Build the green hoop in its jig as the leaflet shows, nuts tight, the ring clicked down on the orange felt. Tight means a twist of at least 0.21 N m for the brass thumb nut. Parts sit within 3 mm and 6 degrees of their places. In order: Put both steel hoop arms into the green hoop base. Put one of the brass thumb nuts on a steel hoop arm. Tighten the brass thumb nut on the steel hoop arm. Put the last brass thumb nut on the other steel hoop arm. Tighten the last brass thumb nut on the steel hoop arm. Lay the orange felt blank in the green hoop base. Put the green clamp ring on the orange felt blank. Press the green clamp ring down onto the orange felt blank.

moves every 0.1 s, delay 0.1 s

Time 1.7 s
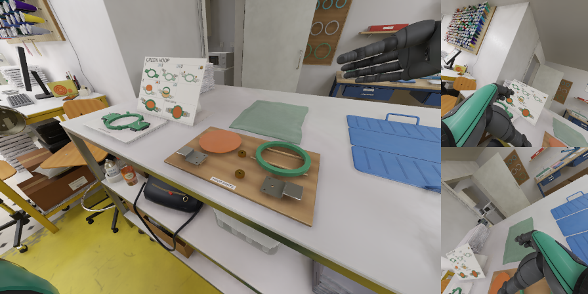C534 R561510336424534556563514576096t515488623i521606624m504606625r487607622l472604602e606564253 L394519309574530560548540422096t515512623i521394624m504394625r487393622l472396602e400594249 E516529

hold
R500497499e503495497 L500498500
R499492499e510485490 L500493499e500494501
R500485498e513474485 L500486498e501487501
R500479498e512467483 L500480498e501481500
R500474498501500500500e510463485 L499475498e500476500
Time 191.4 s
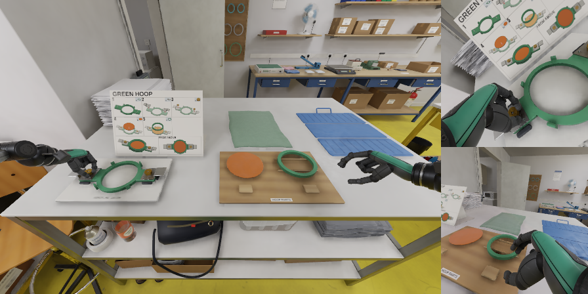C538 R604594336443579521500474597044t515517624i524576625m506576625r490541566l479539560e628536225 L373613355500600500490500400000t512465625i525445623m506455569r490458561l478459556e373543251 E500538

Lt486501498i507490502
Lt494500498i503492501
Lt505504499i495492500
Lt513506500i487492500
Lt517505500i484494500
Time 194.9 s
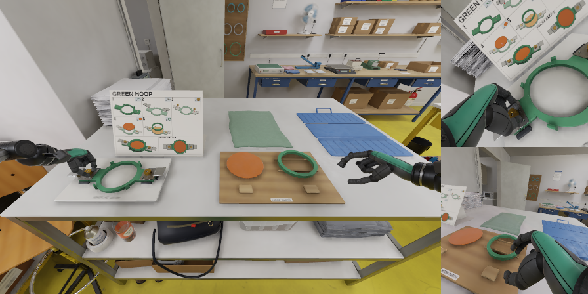C538 R604594336443579521500474597044t515517624i524576625m506576625r490541566l479539560e628536224 L373613355500600500490500401002t514465624i521441623m506455570r490458561l478459556e374543251 E500538

Lt497480495i500511496
hold
Lt488501500i507489504
Lt485505500i509485505
Lt485504499i509485505
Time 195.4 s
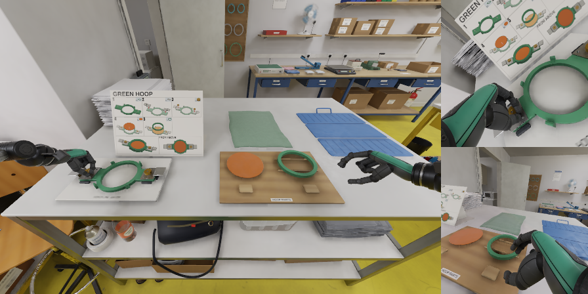C538 R604594336443579521500474597044t515517624i524576625m506576625r490541566l479539560e628536225 L372613355500600500490500400000t510463626i525446623m506455570r490458561l478459556e374543251 E500538

Lt494503498i502491501
Lt506505499i493492500
Lt514506499i486491500
Lt517505500i485494500
Lt513499500i490500500
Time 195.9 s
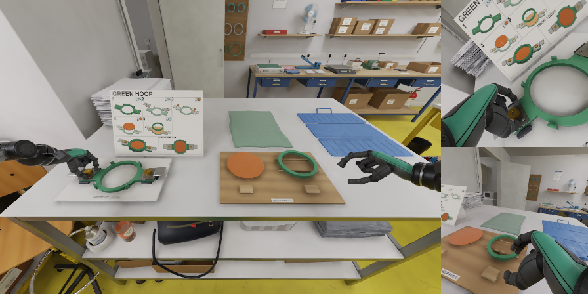C538 R604594336443579521500474597044t515517624i524576625m506576625r490541566l479539560e628536224 L373614355500600500490500401014t508471624i522431625m506455570r490458561l478459556e374543251 E500538

Lt506490498i495509498
Lt503481495i499517496
Lt501480494i502519495
Lt497482494
Lt496481494i503518495
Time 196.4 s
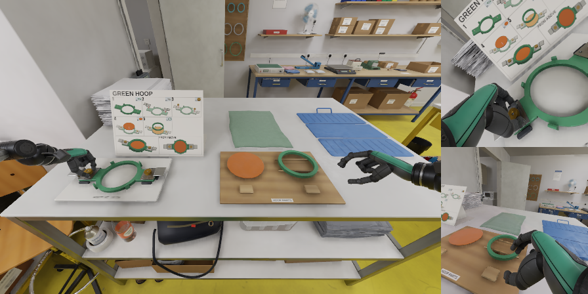C538 R604594336443579521500474597044t515517624i524576625m506576625r490541566l479539560e628536224 L373613356500600500490500401009t517469624i515434625m506455570r490458561l478459556e374543250 E500538

Lt497482494i504518494
Lt497481494i504517494
Lt498480494i503515494
Lt498480495i503515495
Lt498480496
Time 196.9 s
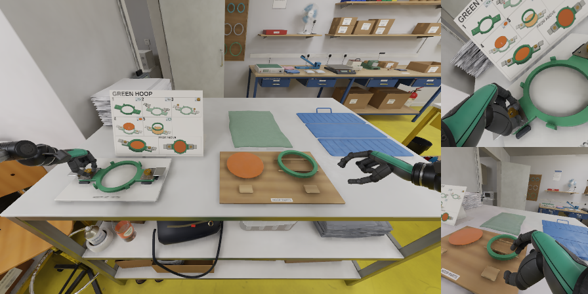C538 R604594336443579521500474597044t515517624i524576625m506576625r490541566l479539560e628536224 L373613355500600500490500401000t513464623i521442623m506455570r490458561l478459556e374543251 E500538

Li500511497
hold
Lt496493498i502496502
Lt489501499i507488504
Lt484505499i509484504
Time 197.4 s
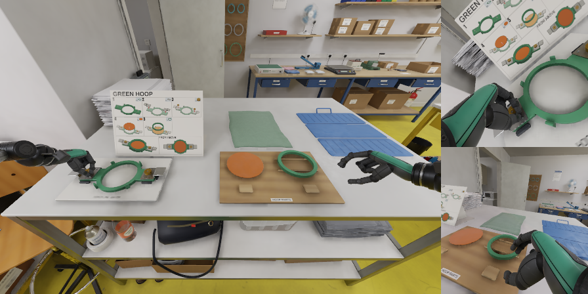C538 R604594336443579522500474597044t515517624i524576625m506576625r490541566l479539560e628536225 L372613355500600500490500400000t514461625i523451621m506455570r490458561l478459556e374543251 E500538

Lt487505499i506485503
Lt497505498i498489501
Lt509505499i489491500
Lt515505499i486494500
Lt499500500i501500500
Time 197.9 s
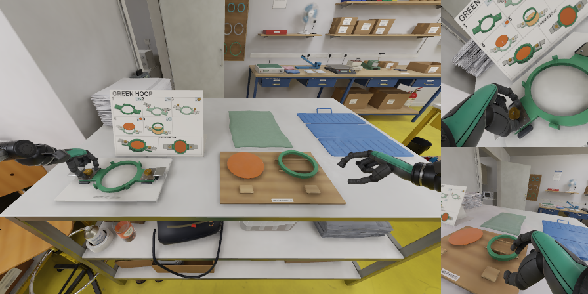C538 R604594336443579521500474597044t515517624i524576625m506576625r490541566l479539560e628536224 L373613355500600500490500401013t506471624i524431625m506455570r490458561l478459556e374543250 E500538

Lt502503501i496500501m500501502r500500502l500501501
Lt504504500i494501500m500501504l501502503
Li491500500r500500502
Lt505504500i496498501m500500503l500500501
Lt501509501i499492501m499499511l500500501
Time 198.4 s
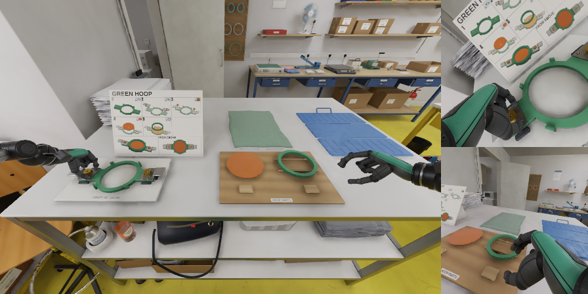C538 R604594336443579521500474597044t515517624i524576625m506576625r490541566l479539560e628536224 L374613356500600500489500401017t514476624i519431625m506456574r490459564l479461558e374543251 E500538

Lt500520502i500477502m498487534r500501501
Lt500530499i502467499m499457547
Lt501525498i503473500m501443538r500501501
Lt501517497i504485497m502458517r500500502l501500501
Lt500508498i503492498m501464508
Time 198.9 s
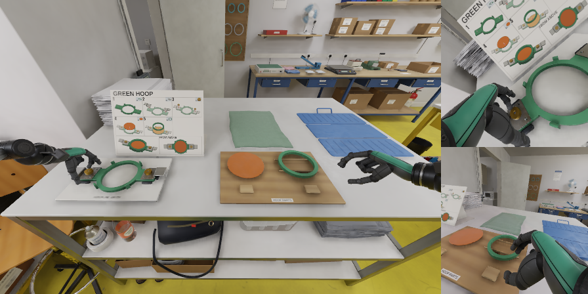C538 R604594336443579521500474597044t515517624i524576625m506576625r490541566l479539560e628536224 L372612356500600501490501400081t515506624i522401626m505420623r490460565l478461559e374543251 E500538

Lt500504499m501483499r500500501
Lm500491499
Lm500496500
hold
L500499500500498500500t500490501i500506501m500506500
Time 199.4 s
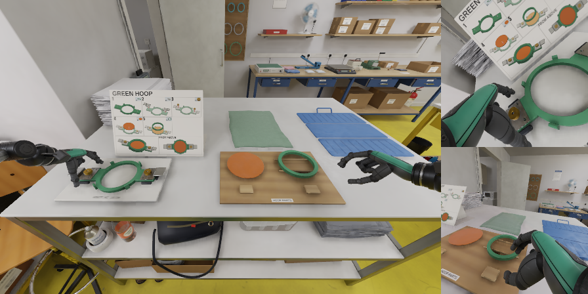C538 R604594336443579521500474597044t515517624i524576625m506576625r490541566l479539560e628536224 L372614355500600500490500400096t515512623i524394624m506393625r490460566l479461560e374543250 E500538

L499500501500496500500t500484501i500511501m500512500
L499500501500492500500t500485501i500512501m500512500
L499499501500488500500t500487500i500511500m500512500
L498498502500485500500t500487500i500511500m500512500
L497498502499485500500t500486500i500511500m500512500
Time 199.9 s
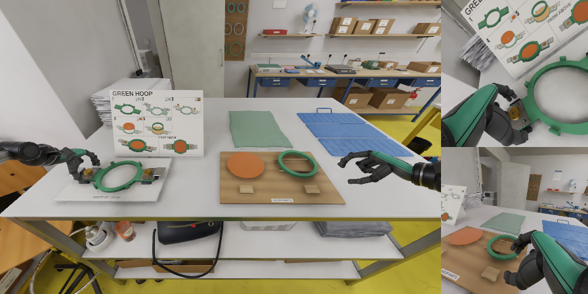C538 R604594336443579521500474597044t515517624i524576625m506576625r490541566l479539560e628536224 L372613356500600500504500400069t515493624i524410626m506409625r490460566l479461560e374543250 E500538

L499499501499487500500t500494500i500511500m500512500
L499499501500490500500t500497500i500511500m500511500
L499500501500494500500t500498500i500505500m500505500
Li500504500m500504500
Lt500497500
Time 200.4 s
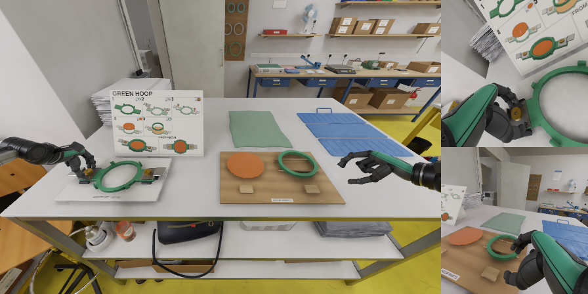C538 R604594336443579521500474597044t515517624i524576625m506576625r490541566l479539560e628536224 L371613357500600500522500402044t515483624i524424626m506424625r490460566l479461560e374543250 E500538

Lt500494499i500505499m500504499r500500499l500500499
Lt500499500i500501500m500501500r500501500l500500499
Li500499500l500499500
Ll500500501
L501499499
Lr500499500
hold
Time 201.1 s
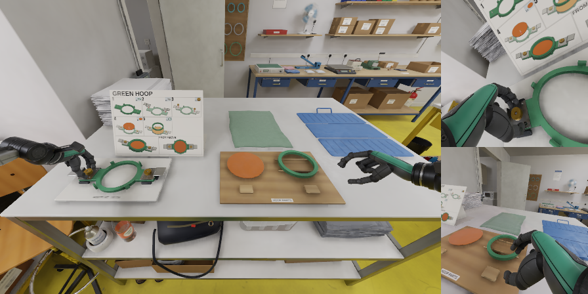C538 R604594336443579521500474597044t515517624i524576625m506576625r490541566l479539560e628536224 L371613357500600499522500402040t515481624i524426625m506426625r490460566l479461560e374543250 E500538

L500500500
hold
Lt500497500i500503500m500503500
L499500500t500491500i500509500m500508500
Lt500488500i500512500m500512500
L499500500t500489500i500513500m500512500
Lt500490500i500506500m500504500
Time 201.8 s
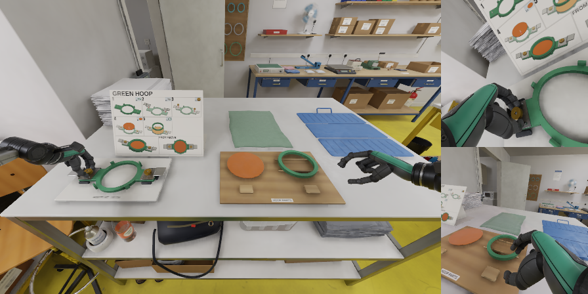C538 R604594336443579521500474597044t515517624i524576625m506576625r490541566l479539560e628536224 L371613357500600500522500402023t515472625i524435626m506435626r490460566l479461560e374543250 E500538

Lt500493498i499503499m500503498l500500499
Lt502479492i498508496m499509495r500500497l501500497
Lt504468486i497515493m499515492
Lt504467485i497518493m499517492r500500497
Lt504466485i497518493m500518492r500500497l501500497
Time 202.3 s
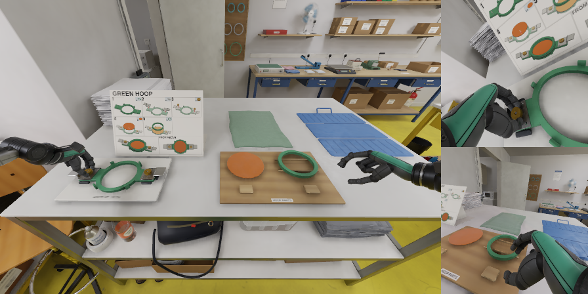C538 R604594336443579521500474597044t515517624i524576625m506576625r490541566l479539560e628536224 L371613356500600499522499402020t515470624i524436625m506436625r490460564l479461557e374543251 E500538

Li497518494
Lr500500497
Lr500500497l500500498
hold
Lr500499497l500500498
